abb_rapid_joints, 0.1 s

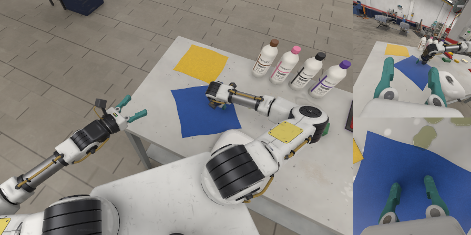R joints 84 94 66 115 50 -74 102, 421 -371 17, 21 -36 -91, -86 -51 0, 49. L joints 84 100 70 144 57 -1 12, 380 4 237, 46 -89 -7, -89 -46 2, 72. Torso joints 769. Camera 4 -20 773, 47 -15 -87, -31 -95 0
T_ROB_R: MoveAbsJ [83.7,94.1,66.3,115.0,50.2,-74.0,102.2], vmax, fine, tool0;
T_ROB_R: g_MoveTo 49.1;
T_ROB_L: MoveAbsJ [84.0,100.1,70.2,144.5,57.2,-1.1,12.2], vmax, fine, tool0;
T_ROB_L: g_MoveTo 72.0;
Set_torso [768.7];

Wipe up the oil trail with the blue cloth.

T_ROB_R: MoveAbsJ [87.5,92.7,65.2,112.4,49.6,-69.5,97.7], vmax, fine, tool0;
T_ROB_R: g_MoveTo 49.0;
T_ROB_L: MoveAbsJ [83.9,100.3,70.3,144.4,57.2,-1.4,12.2], vmax, fine, tool0;
